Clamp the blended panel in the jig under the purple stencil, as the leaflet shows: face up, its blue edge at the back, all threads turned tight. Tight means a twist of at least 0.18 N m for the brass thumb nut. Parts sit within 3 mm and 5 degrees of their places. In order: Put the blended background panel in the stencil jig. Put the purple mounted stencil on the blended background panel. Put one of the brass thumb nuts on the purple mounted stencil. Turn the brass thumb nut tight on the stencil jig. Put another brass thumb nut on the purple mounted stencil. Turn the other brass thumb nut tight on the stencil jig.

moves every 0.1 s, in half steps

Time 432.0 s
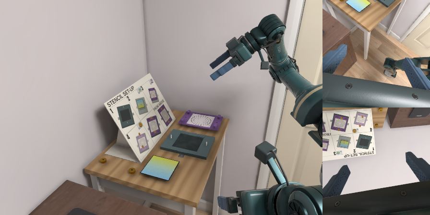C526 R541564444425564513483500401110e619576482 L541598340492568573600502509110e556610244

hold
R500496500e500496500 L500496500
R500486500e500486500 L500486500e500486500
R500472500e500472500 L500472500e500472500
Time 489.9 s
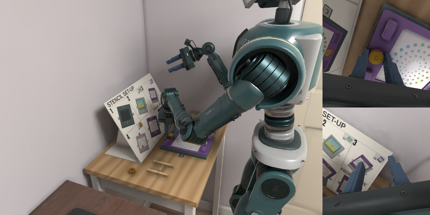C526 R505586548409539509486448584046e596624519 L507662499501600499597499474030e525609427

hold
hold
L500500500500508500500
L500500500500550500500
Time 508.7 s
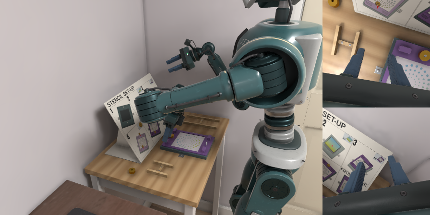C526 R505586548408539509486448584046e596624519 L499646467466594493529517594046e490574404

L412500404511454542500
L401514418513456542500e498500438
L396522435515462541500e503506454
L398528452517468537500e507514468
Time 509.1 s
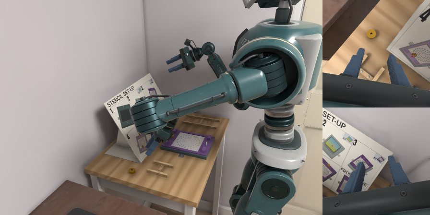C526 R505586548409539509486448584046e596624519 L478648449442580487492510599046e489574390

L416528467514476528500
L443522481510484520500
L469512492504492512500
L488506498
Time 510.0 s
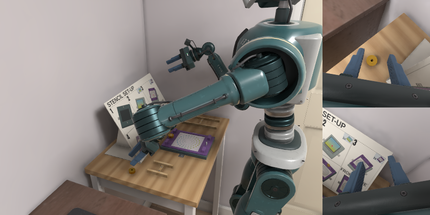C526 R505586548409539509486448584046e596624519 L464654443431571484478500598046e491578388

L502544494
L502552494
L501546496
L503534499
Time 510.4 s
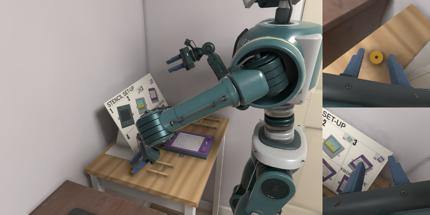C526 R505586548409539509486448584046e596624519 L465664442431571484478501598046e493583389

L500518500
L500508500
hold
hold
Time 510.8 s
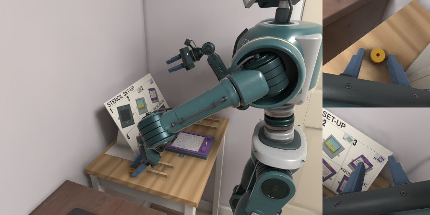C526 R505586548409539509486448584046e596624519 L465666442431571484478500598046e494585390

hold
L500498500500500500460
L500498500500500500460
L500500500500500500460
L500500500500500500465
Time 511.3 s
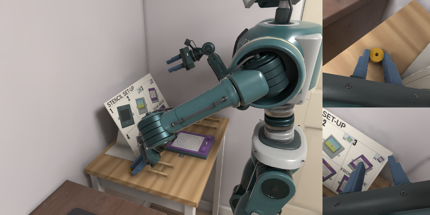C526 R505586548409539509486448584046e596624519 L465666442431571484478500598026e494584390

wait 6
L498502499
hold
hold
L500492500
L506480502500502500500
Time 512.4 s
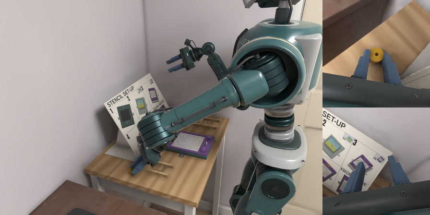C526 R505586548409539509486448584046e596624519 L465665442431571484478500598025e494584390

L518464508502512501500
L537454517500524500500
L563454526500540500500e489470483
L587458536500556500500e489470488
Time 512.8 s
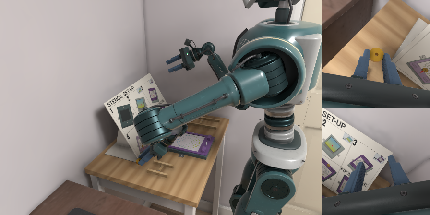C526 R505586548408539509486448584046e596624519 L475656447429571502502500600025e492579386

L601466543499566502500
L611474547499570502500
L619482547500572500500
L621488548500572500500e504510501
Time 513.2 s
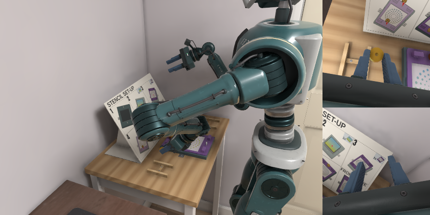C526 R505586548408539509486448584046e596624519 L500650457440571537552500585025e490576386

L622494546500574500500e512526489
L624498545500576500500e516532484
L625504543500578500500e515532488
L623510542500578500500e510524501
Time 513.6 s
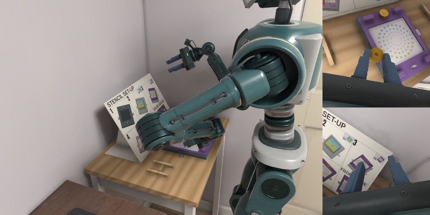C526 R505586548409539509486448584046e596624519 L524650466465571561587500550025e493582384

L614514537500574500500e502510520
L600516530500568500500e500506523
L571514520500550500500e499504521
L543510510501532498500
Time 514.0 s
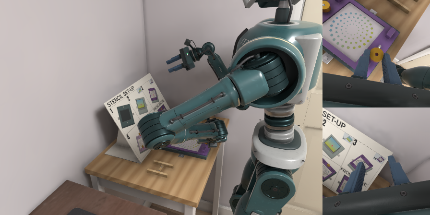C526 R505586548409539509486448584046e596624519 L546653473499571571600500501025e494584389

L519506506500516500500
hold
hold
hold
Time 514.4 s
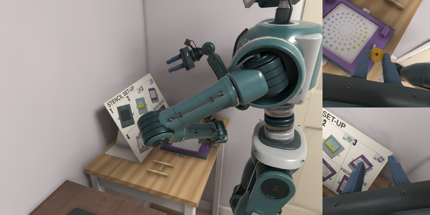C526 R505586548409539509486448584046e596624519 L547654473502571571600500496025e493584390

L499500515
L498498529498500499500
L497496533
L496498530
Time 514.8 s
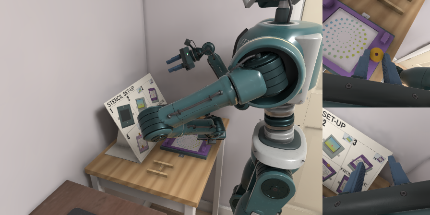C526 R505586548409539509486448584046e596624519 L547653479503571570600500496025e493583396

L498506518
L500514506
L500512500
hold
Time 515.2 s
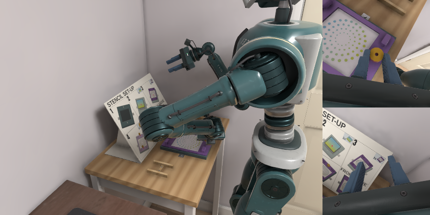C526 R505586548409539509486448584046e596624519 L547655480503571570600500496025e493584398

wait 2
L499500502
L499502502
L499506502
L502512501
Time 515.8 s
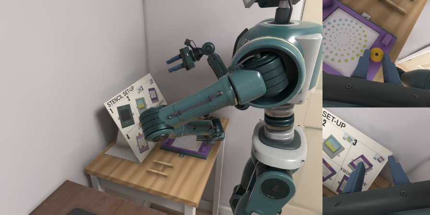C526 R505586548409539509486448584046e596624519 L547656481502571570600500496025e494584398

L502512501
L500512500
L500514500
L500514500
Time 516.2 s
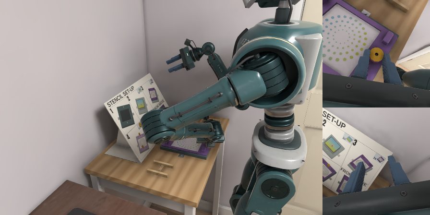C526 R505586548409539509486448584046e596624519 L547659481503571570600500496025e495586398

L500510500
hold
hold
hold
Le492484523
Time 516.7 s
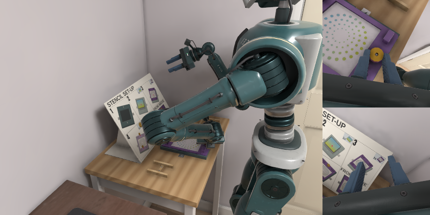C526 R505586548409539509486448584046e596624519 L547660481503571570600500496025e495587398

Le488468542
L500500500498500499500e489464549
Le493466546
hold
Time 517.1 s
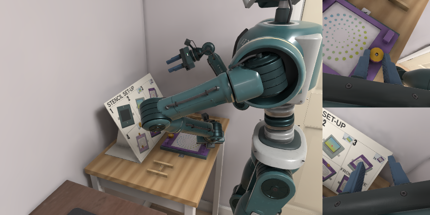C526 R505586548409539509486448584046e596624519 L547660481502572570600500496025e493580407

hold
hold
L501500498500500500511
hold
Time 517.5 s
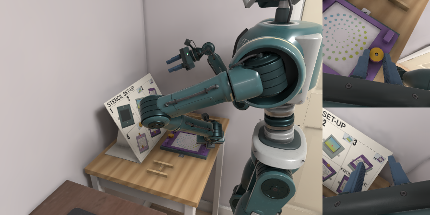C526 R505586548409539509486448584046e596624519 L547660481502571570600500496026e493580408

hold
L500500500
L499502504492488499500
L498506506476468496500
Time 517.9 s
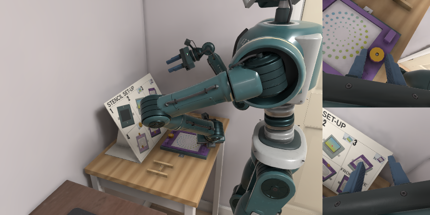C526 R505586548409539509486448584046e596624519 L546661481498575566600500503036e493580409

L501508504461448491500
L499506502448430486500e530512574
L501504498441420480500
L502504494444418472500
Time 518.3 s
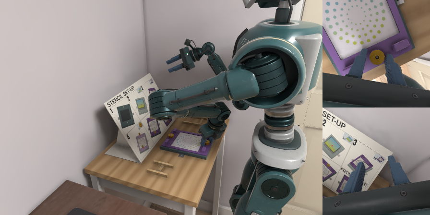C526 R505586548409539509486448584046e596624519 L546662481484595528584499554036e498582423

L501502496454414467500
L503502497467408466500
L503502499480404472500
L501502498491400482500
